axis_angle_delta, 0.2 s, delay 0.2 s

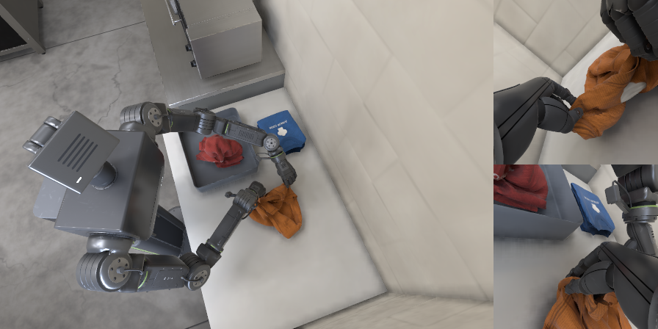R 403 138 65, -1 -4 -100, 41 91 -4, 2, tips 11 32 106, 18 45 106, 5 48 106, -10 47 101, -23 40 92. L 542 193 64, 22 -26 -94, -48 81 -34, 0, tips 18 -47 98, 18 -57 106, 3 -40 102, -11 -44 102, -23 -46 92. Base. Camera 450 -215 1208, -7 39 -92, 100 6 -5

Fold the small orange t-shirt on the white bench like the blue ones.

right position: -1.6 3.8 -3.5; rotation: -0.92 0.33 0.21 5.6; gripper: 0.0; thumb: 1.1 5.3 -3.9; index: -0.4 -3.2 -1.9; middle: -0.1 -1.6 -0.8; ring: 0.0 -0.4 -0.2; little: -0.1 0.1 0.0
left position: -1.5 3.7 -3.6; rotation: -0.58 0.81 0.11 2.9; thumb: 0.3 -2.8 -2.4; index: -0.1 3.2 -1.5; middle: 0.1 0.5 -0.3; ring: 0.0 0.0 0.0; little: 0.0 0.0 0.0
base: 0.0 0.0 0.0
